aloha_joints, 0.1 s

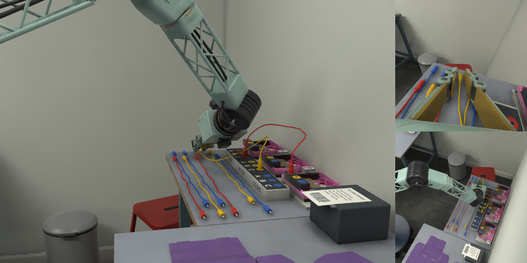R joints -25 61 78 79 59 48, 820 681 35, -16 85 -50, 98 19 0, 21. Torso joints 36. Base. Camera 550 -660 385, 19 96 -21, 98 -19 0
[-0.437, 1.073, 1.362, 1.376, 1.022, 0.831, 0.12, 0.036, 0.000, 0.000, 0.000]

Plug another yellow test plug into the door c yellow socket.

[-0.438, 1.083, 1.363, 1.386, 1.017, 0.817, 0.12, 0.036, 0.000, 0.000, 0.000]
